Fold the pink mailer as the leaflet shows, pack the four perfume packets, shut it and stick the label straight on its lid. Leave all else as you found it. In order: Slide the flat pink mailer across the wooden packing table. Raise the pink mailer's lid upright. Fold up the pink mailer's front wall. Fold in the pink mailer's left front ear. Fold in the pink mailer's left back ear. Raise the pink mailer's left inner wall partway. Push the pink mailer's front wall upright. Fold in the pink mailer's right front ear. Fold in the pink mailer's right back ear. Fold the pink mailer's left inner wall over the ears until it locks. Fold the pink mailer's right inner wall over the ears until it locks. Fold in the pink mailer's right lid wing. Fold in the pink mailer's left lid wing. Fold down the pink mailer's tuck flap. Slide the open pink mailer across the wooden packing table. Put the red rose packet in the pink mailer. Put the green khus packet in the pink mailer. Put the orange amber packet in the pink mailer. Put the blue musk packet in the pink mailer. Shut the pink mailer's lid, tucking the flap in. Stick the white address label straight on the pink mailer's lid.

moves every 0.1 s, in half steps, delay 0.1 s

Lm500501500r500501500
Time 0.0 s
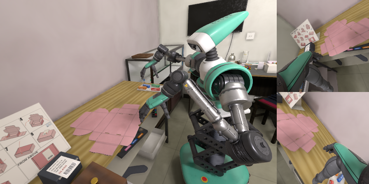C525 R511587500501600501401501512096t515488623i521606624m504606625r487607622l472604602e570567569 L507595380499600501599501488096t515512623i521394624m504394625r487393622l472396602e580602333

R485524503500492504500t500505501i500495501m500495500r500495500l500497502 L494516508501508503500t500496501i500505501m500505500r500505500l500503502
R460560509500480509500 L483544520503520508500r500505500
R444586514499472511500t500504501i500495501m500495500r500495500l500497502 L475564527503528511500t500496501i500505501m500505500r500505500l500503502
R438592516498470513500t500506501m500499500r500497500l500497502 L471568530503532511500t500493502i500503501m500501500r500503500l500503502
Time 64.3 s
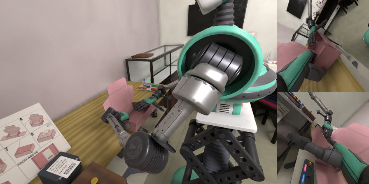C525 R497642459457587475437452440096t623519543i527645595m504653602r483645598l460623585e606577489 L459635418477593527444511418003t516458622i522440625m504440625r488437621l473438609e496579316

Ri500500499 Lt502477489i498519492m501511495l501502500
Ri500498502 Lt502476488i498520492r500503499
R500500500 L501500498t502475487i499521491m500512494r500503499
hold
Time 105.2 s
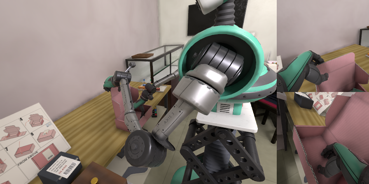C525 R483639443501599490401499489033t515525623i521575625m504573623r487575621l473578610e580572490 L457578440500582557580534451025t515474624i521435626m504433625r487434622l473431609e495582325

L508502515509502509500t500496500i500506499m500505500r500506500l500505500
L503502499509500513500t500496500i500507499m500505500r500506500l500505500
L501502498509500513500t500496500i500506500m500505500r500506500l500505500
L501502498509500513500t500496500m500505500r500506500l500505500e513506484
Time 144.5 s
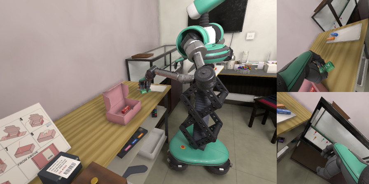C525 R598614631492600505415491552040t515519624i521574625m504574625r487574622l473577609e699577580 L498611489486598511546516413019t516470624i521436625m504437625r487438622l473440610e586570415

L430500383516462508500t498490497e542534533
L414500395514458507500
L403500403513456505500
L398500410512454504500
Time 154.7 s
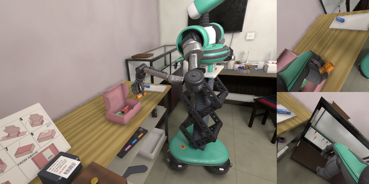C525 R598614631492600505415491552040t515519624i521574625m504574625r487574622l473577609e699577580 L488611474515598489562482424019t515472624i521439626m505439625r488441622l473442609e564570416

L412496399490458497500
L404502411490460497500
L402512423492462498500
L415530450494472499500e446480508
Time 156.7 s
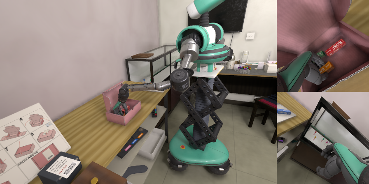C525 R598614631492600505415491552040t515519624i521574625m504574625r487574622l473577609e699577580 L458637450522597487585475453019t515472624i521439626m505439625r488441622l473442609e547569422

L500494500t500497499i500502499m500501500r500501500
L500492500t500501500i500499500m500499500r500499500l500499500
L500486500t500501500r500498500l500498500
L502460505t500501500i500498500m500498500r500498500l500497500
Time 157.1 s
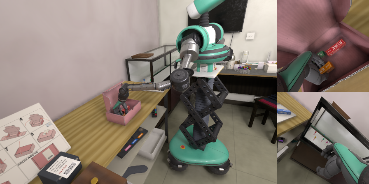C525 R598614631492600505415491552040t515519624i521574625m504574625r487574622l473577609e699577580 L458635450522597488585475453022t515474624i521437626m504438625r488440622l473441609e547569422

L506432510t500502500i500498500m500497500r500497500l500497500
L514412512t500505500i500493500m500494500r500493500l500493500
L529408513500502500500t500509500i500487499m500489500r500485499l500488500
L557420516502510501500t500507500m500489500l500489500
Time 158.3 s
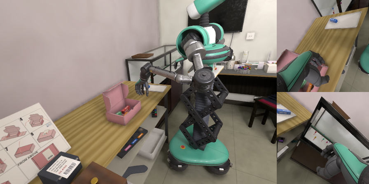C525 R598614631492600505415491552040t515519624i521574625m504574625r487574622l473577609e699577580 L501610480504599488540488409044t515483624i521424625m504424625r487423622l473422610e574570415

L528518629507552504500
L512520634508550502500
L505522635506548501500
L501520626505544503500
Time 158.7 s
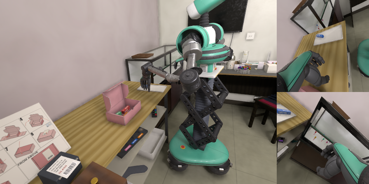C525 R598614631492600505415491552040t515519624i521574625m504574625r487574622l473577609e699577580 L504614508498600491505491400044t515483624i521424625m504424625r487423622l473422610e551569419

L499518616505542503500e410522575
L500520619507542504500e437556600
L501520631507544504500e450564620
L501520635509546505500e455554632
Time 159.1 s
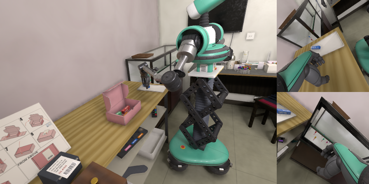C525 R598614631492600505415491552040t515519624i521574625m504574625r487574622l473577609e699577580 L504618534494600495474494404044t515483624i521424625m504424625r487423622l473422610e535577439

L500518637509548505500e464540637
L501518635511548505500
L501516635513548509500
L501516633515546510500
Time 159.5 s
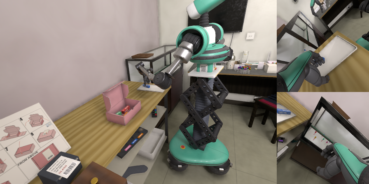C525 R598614631492600505415491552040t515519624i521574625m504574625r487574622l473577609e699577580 L503622563489599504443497418044t515483624i521424625m504424625r487423622l473422610e528583468

L501514633516546508500
L503508596512532506500
L502502544507514504500
hold
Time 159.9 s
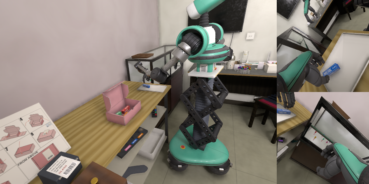C525 R598614631492600505415491552040t515519624i521574625m504574625r487574622l473577609e699577580 L503624583487598514426500433044t515483624i521424625m504424625r487423622l473422610e526581488

hold
L498520504502502501500t500499500r500501500
L498540513t500496499i500501500
L498546513500502500500t500492499i500503500m500501500
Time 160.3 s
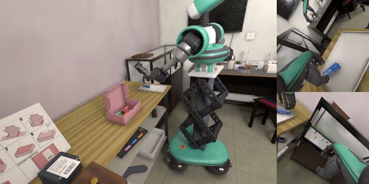C525 R598614631492600505415491552040t515519624i521574625m504574625r487574622l473577609e699577580 L503628584487598516425501434042t515481624i521424625m504424625r488424622l473422610e527581489

L499540506t500498500i500500501m500500501
L500536500t500503501m500501501
L501534498i500499500m500501500
L501522498
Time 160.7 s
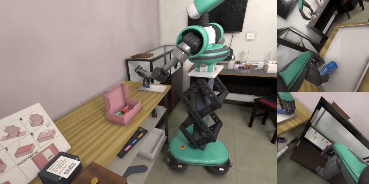C525 R598614631492600505415491552040t515519624i521574625m504574625r487574622l473577609e699577580 L503636585487598515425500434041t515481625i521425626m504425626r488424622l473422610e529582491

Lt500501500
hold
hold
Lt500495500i500505500m500505500r500505500l500503500
hold
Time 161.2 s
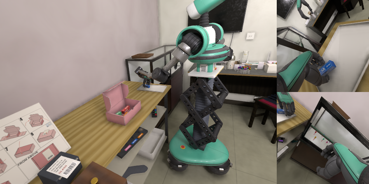C525 R598614631492600505415491552040t515519624i521574625m504574625r487574622l473577609e699577580 L503637584487598515425500434039t515480625i521426625m504426625r488426622l473423610e529582491

Lt500495500i500505500m500505500r500505500l500503500
Lt500495500i500505500m500505500r500505500l500504500
Lt500495500i500505500m500505500r500505500l500504500
Lt500495500i500505500m500505500r500505500l500504500
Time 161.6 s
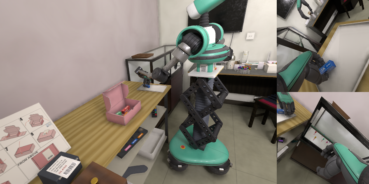C525 R598614631492600505415491552040t515519624i521574625m504574625r487574622l473577609e699577580 L503637584487598515425500434026t515474625i521433625m504434625r488433622l473428610e529582491

Lt500495500i500505500m500505500r500505500l500504500
Lt500495500i500505500m500505500r500505500l500505500
Lt500498499i500501500m500501500r500506500l500506500
Lt500493498i500502499m500500499r500504500l500508500
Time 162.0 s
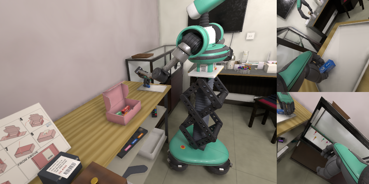C525 R598614631492600505415491552040t515519624i521574625m504574625r487574622l473577609e699577580 L503637584487598516425500434021t515472625i521437626m504437626r487438622l473434610e529582491

Lt501488496i500504498m500501498r500501499
Lt500487496i500506498m500502499r500502499
Lr500502499
Li500507498m500503499r500501500
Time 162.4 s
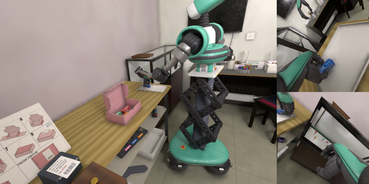C525 R598614631492600505415491552040t515519624i521574625m504574625r487574622l473577609e699577580 L503637584487598515425500434019t516470624i521436625m504437625r487439622l473439610e529582491

hold
Lr501502499
hold
L500482500
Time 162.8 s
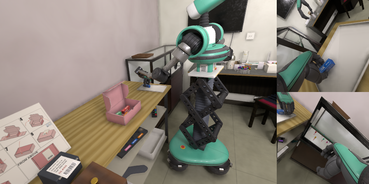C525 R598614631492600505415491552040t515519624i521574625m504574625r487574622l473577609e699577580 L503637584487598515425500434019t516470624i521436625m504437625r488439622l473439610e529582491

L500452500
L492430480498492499500
L484424444496476498500
L476428411495462497500
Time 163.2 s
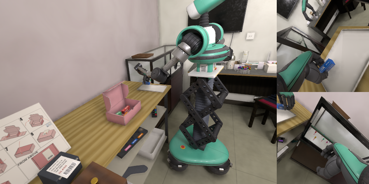C525 R598614631492600505415491552040t515519624i521574625m504574625r487574622l473577609e699577580 L501625579486598513430500429019t516470624i521436625m504437625r488439621l473439610e526582484

L471432393496454495500t499490497r500501500
L472440383494450495500
L477450378494450495500
L482462376494448495500
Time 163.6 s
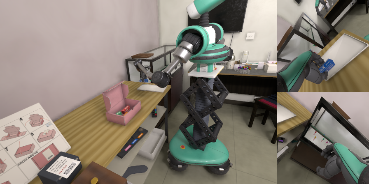C525 R598614631492600505415491552040t515519624i521574625m504574625r487574622l473577609e699577580 L496612555486599505459499409019t516470624i521436625m504437625r488438622l473439610e527580458

L489474373494448495500
L497484370494448495500e545460373
L504492369496448495500e567470386
L504496369495446497500e589482402
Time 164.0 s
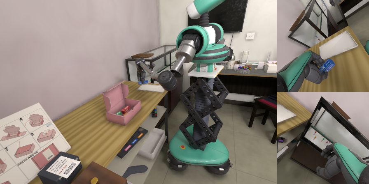C525 R598614631492600505415491552040t515519624i521574625m504574625r487574622l473577609e699577580 L495607527489599498496498400019t515470624i521436625m504437625r488438622l473439610e537573432

L504498369493446496500e603494422
L503498367493448496500e615504442
L499498365493446496500
L492500370493446496500
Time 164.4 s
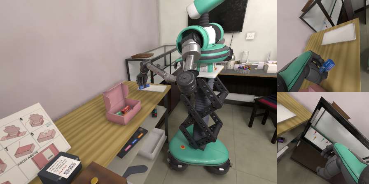C525 R598614631492600505415491552040t515519624i521574625m504574625r487574622l473577609e699577580 L497607499493599492535495406019t515470624i521436625m504437625r488438622l473439610e562573419

L478502381493446496500t499490498r500503499
L457506395493446496500
L435510408494446495500
L417516421494448495500
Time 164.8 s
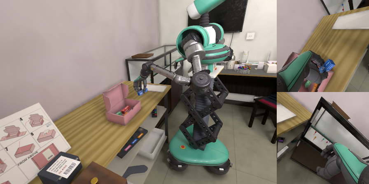C525 R598614631492600505415491552040t515519624i521574625m504574625r487574622l473577609e699577580 L489607477501599487567490427019t515471624i521437625m504437625r487439622l473439610e572575418

L403518435494448495500
L405532458496456495500
L421554484496472498500
L451570508497488501500
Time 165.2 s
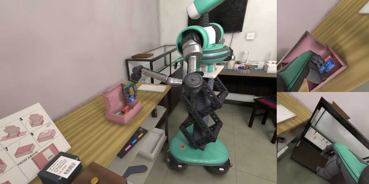C525 R598614631492600505415491552040t515519624i521574625m504574625r487574622l473577609e699577580 L471614467509599486586485450019t515471624i521437625m504437625r487439622l473439610e560576421

L482576522
L501574521
L507568513
L504558502
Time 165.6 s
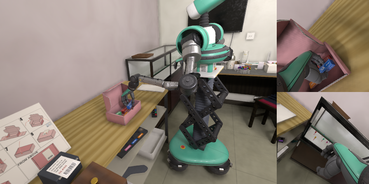C525 R598614631492600505415491552040t515519624i521574625m504574625r487574622l473577609e699577580 L469629471509599485586485452019t515471624i521437625m504437625r487439622l473439610e559579425

L498546495
L496530494
hold
L502512496t499488497m500500501
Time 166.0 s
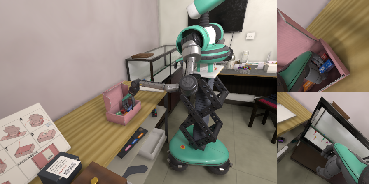C525 R598614631492600505415491552040t515519624i521574625m504574625r487574622l473577609e699577580 L468635471507599486586487451019t515471625i521437625m504438624r487439621l473439610e560580426

hold
L502512496500498496500
hold
hold
L502508496t500494498i500503499r500501500
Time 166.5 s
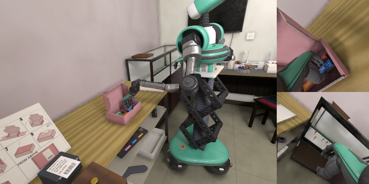C525 R598614631492600505415491552040t515519624i521574625m504574625r487574622l473577609e699577580 L468635471507599486587487452019t515471625i521437625m504438625r487439621l473439610e560580426

L502502496t500501500i500501500r500501500
L502498496i500499500m500499500r500499500l500499500
L501490498t500501500i500498500m500498500r500498500l500498500
L500464500t500501500i500497500m500497500r500497500l500497500
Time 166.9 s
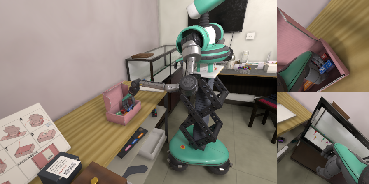C525 R598614631492600505415491552040t515519624i521574625m504574625r487574622l473577609e699577580 L469634470508599486587486452022t515473625i521436625m504437625r487439622l473439610e560580425

L499434497t500502500i500497500m500497500r500497500l500496500
L505414491t500507500i500492500m500492500r500489500l500490500
L515408483t500507500m500491500r500489500l500490500
L526412475499498497500i500495500l500490500
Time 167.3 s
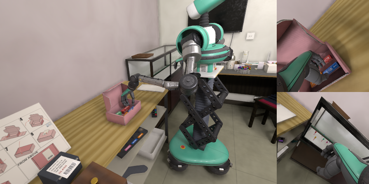C525 R598614631492600505415491552040t515519624i521574625m504574625r487574622l473577609e699577580 L469620469508599486587486452033t515478625i521430625m504431625r487430622l473431610e560576422

L533414467499496497500i500498500
L531416457498492495500
L522416453499488493500e503482486
L506412458504488497500e490482488
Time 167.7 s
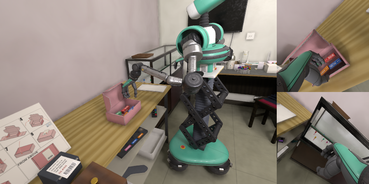C525 R598614631492600505415491552040t515519624i521574625m504574625r487574622l473577609e699577580 L476601461511598486588484456040t515481625i521426625m504426625r487425622l473423610e563573419

L490410468505492503500
L470414480508498511500
L452418493511502517500
L436428506514504521500
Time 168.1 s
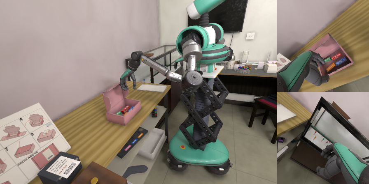C525 R598614631492600505415491552040t515519624i521574625m504574625r487574622l473577609e699577580 L472583455506599492591491459040t515481625i521426625m504426625r487425622l473423610e557571419

L427442516516506522500
L420464529513510518500
L417486539510512512500
L417510548506512505500
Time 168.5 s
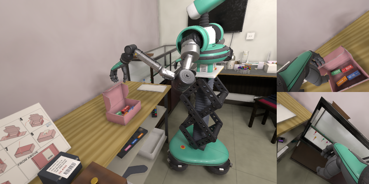C525 R598614631492600505415491552040t515519624i521574625m504574625r487574622l473577609e699577580 L455572460493600502588507454040t515481625i521426625m504426625r487425622l473423610e546566420

L425526549504510502500
L455522531502506501500
L486510511502502501500
hold
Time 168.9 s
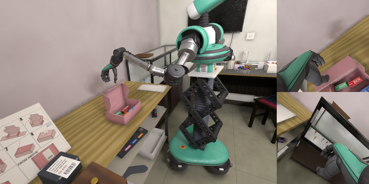C525 R598614631493600505415491552040t515519624i521574625m504574625r487574622l473577609e699577581 L443575468492600504585509449040t515481625i521426625m504426625r487425622l473423610e538561422

hold
hold
hold
L497502501
